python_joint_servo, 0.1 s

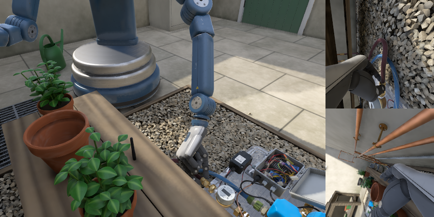R joints 23 13 -4 84 77 -60 49, 832 -106 552, 2 100 1, 91 -1 -42, 136, tips 21 -16 175, 30 148 177, 6 149 178, -18 150 173, -40 147 146. L joints 35 39 -66 40 -58 9 54, 801 571 96, 50 49 -72, -50 84 23, 3, tips 22 -53 175, 21 -91 178, 9 -64 89, -14 -61 79, -31 -59 72. Torso joints 11. Camera 1295 484 775, -80 -10 -59, -11 99 -2
right.servo_j([0.396, 0.234, -0.070, 1.467, 1.347, -1.040, 0.849])
right.gripper.move(0.136)
right.move_thumb(0.021, -0.016, 0.175)
right.move_index(0.030, 0.148, 0.177)
right.move_middle(0.006, 0.149, 0.178)
right.move_ring(-0.018, 0.150, 0.173)
right.move_little(-0.040, 0.147, 0.146)
left.servo_j([0.618, 0.672, -1.157, 0.702, -1.007, 0.158, 0.936])
left.gripper.move(0.003)
left.move_thumb(0.022, -0.053, 0.175)
left.move_index(0.021, -0.091, 0.178)
left.move_middle(0.009, -0.064, 0.089)
left.move_ring(-0.014, -0.061, 0.079)
left.move_little(-0.031, -0.059, 0.072)
torso.move(0.011)

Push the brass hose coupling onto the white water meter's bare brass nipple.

right.move_thumb(0.021, -0.015, 0.175)
left.servo_j([0.616, 0.664, -1.132, 0.682, -1.003, 0.178, 0.911])
left.gripper.move(0.000)
left.move_thumb(0.028, -0.099, 0.151)
left.move_index(0.033, -0.035, 0.151)
left.move_middle(0.009, -0.064, 0.090)
left.move_ring(-0.015, -0.060, 0.079)
left.move_little(-0.030, -0.058, 0.073)
